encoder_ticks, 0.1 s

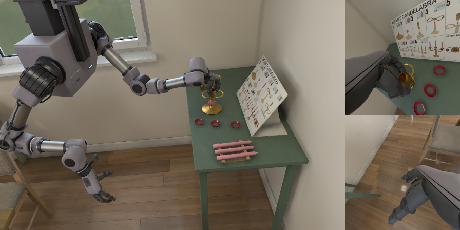R joints -46 12 132 0 -60 100, 242 -297 70, 36 55 -76, 26 -84 -48, 96, tips 15 -12 123, 26 105 124, 5 106 125, -16 106 122, -40 102 103. L joints 38 -9 70 -40 -91 60, 628 280 216, 0 -2 -100, -47 -88 1, 42, tips 15 -18 125, 23 -75 125, 5 -75 125, -11 -40 66, -27 -38 59. Torso joints 520. Base. Camera 784 -922 1033, -25 74 -62, 97 24 -10
1526,2181,3550,2047,1364,3185,96,15,-12,123,26,105,124,5,106,125,-16,106,122,-40,102,103,2476,1940,2849,1590,1015,2733,42,15,-18,125,23,-75,125,5,-75,125,-11,-40,66,-27,-38,59,520,0,0,2048

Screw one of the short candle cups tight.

1526,2181,3550,2047,1364,3185,96,15,-12,123,26,105,124,5,106,125,-16,106,122,-40,102,103,2569,1934,2663,1542,907,3030,41,15,-18,125,23,-75,125,5,-75,125,-11,-40,65,-27,-38,59,520,0,0,2048
